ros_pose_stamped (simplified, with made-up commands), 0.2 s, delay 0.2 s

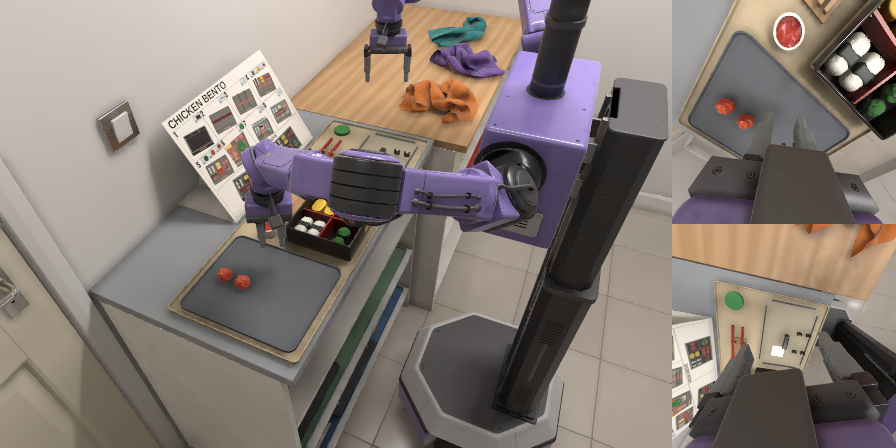R 464 -259 217, 0 1 -100, -93 -37 -1, 94. L 512 311 91, 6 3 -100, -86 -50 -7, 31. Base. Camera 34 916 850, 34 -64 -69, -90 -43 -4
right_pose: {position: {x: 0.4642, y: -0.2593, z: 0.2169}, orientation: {x: -0.827, y: 0.562, z: 0.000, w: 0.003}}
right_gripper: {position: 0.0940}
left_pose: {position: {x: 0.5120, y: 0.3108, z: 0.0911}, orientation: {x: -0.867, y: 0.497, z: -0.017, w: 0.028}}
left_gripper: {position: 0.0309}
base: {forward: 0.0000, left: 0.0000, turn_left: 0.000}

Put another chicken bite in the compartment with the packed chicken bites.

right_pose: {position: {x: 0.4644, y: -0.2596, z: 0.2170}, orientation: {x: -0.827, y: 0.562, z: 0.000, w: 0.003}}
left_pose: {position: {x: 0.5485, y: 0.3903, z: 0.0638}, orientation: {x: -0.914, y: 0.406, z: -0.001, w: 0.002}}
